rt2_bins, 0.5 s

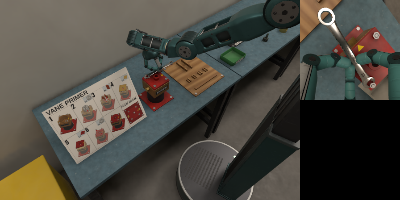R 513 -46 162, -34 -2 -94, 4 100 -4, 7, tips 0 -8 135, 18 10 137, -7 4 136. Base. Camera 96 670 950, 34 -52 -78, -85 -53 -2

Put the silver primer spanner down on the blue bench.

0 126 120 128 128 128 128 254 128 128 128 128 128 128 128 128 128 128 128 128
